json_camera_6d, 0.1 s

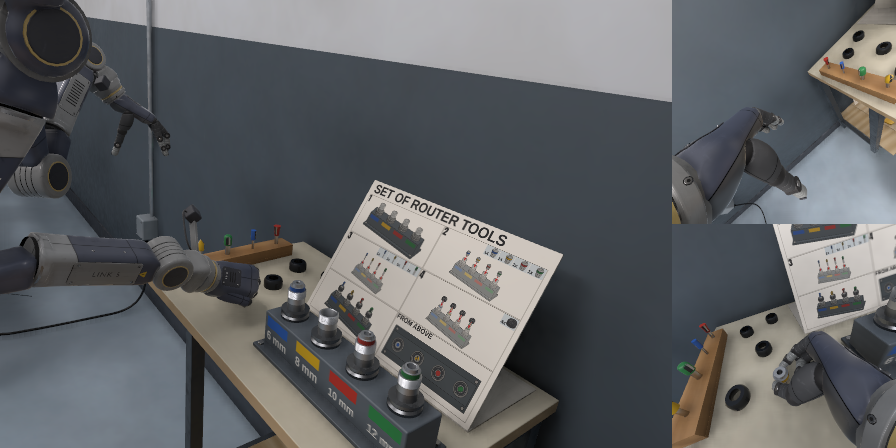R -196 124 1032, -17 34 93, 98 5 17, 10, tips 15 28 124, 16 62 125, 6 44 65, -10 41 57, -21 40 52. L -486 -182 1267, -11 94 34, -89 6 -46, 96, tips 15 12 123, 21 -106 124, 4 -106 125, -13 -107 122, -28 -104 102. Base. Camera 529, 11 -93 -34
{"right": {"position": [-0.196, 0.124, 1.032], "rotation": [-0.006, -0.940, 0.340, 0.985, 0.054, 0.166], "gripper": 0.010, "thumb": [0.015, 0.028, 0.124], "index": [0.016, 0.062, 0.125], "middle": [0.006, 0.044, 0.065], "ring": [-0.010, 0.041, 0.057], "little": [-0.021, 0.040, 0.052]}, "left": {"position": [-0.486, -0.182, 1.267], "rotation": [0.450, 0.347, -0.823, -0.887, 0.063, -0.458], "gripper": 0.096, "thumb": [0.015, 0.012, 0.123], "index": [0.021, -0.106, 0.124], "middle": [0.004, -0.106, 0.125], "ring": [-0.013, -0.107, 0.122], "little": [-0.028, -0.104, 0.102]}, "base": [0.000, 0.000, 0.000]}

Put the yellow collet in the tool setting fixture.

{"right": {"position": [-0.180, 0.097, 1.005], "rotation": [0.044, -0.937, 0.347, 0.992, 0.082, 0.094], "gripper": 0.000, "thumb": [0.017, 0.042, 0.121], "index": [0.018, 0.049, 0.121], "middle": [0.006, 0.044, 0.063], "ring": [-0.010, 0.042, 0.056], "little": [-0.021, 0.040, 0.052]}, "left": {"position": [-0.486, -0.182, 1.267], "rotation": [0.450, 0.346, -0.823, -0.887, 0.063, -0.458], "gripper": 0.096, "thumb": [0.015, 0.012, 0.123], "index": [0.021, -0.106, 0.124], "middle": [0.004, -0.106, 0.125], "ring": [-0.013, -0.107, 0.122], "little": [-0.028, -0.104, 0.102]}, "base": [0.000, 0.000, 0.000]}
